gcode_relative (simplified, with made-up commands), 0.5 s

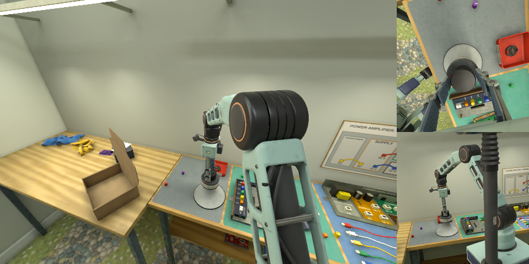R 552 109 164, 0 -1 -100, 96 -28 0, 64. Camera 11 139 673, 88 4 -47, 5 -100 0

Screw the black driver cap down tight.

G91 G1 X-0.4 Y0.2 Z10.9 A0.0 B0.0 C-0.4 S101.3
